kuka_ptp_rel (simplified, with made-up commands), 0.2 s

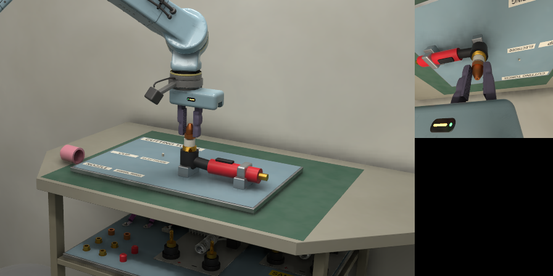R joints 39 37 -9 87 -11 65 -67, 467 -393 109, 2 -1 -100, 0 100 -1, 21. Torso joints 492. Camera -591 -971 443, 86 43 -28, 45 -89 4

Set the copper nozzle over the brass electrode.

PTP_REL {A1 0.04, A2 0.13, A3 0.03, A4 0.18, A5 0.13, A6 -0.38, A7 0.07}
GRIP(0.0)
